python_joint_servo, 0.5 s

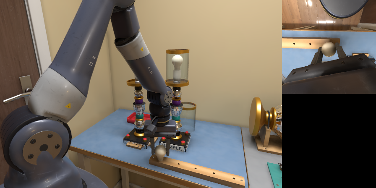R joints 21 40 106 0 33 -41, 411 -136 55, 1 0 -100, -34 94 -1, 43. Torso joints 461. Base. Camera -122 -348 458, 84 45 -29, 46 -89 -4
arm.servo_j([0.368, 0.699, 1.850, -0.002, 0.584, -0.717])
arm.gripper.move(0.043)
torso.move(0.461)
base.move(0.000, 0.000, 0.000)

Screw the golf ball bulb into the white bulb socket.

arm.servo_j([0.337, 0.529, 1.815, -0.001, 0.788, -0.896])
arm.gripper.move(0.038)
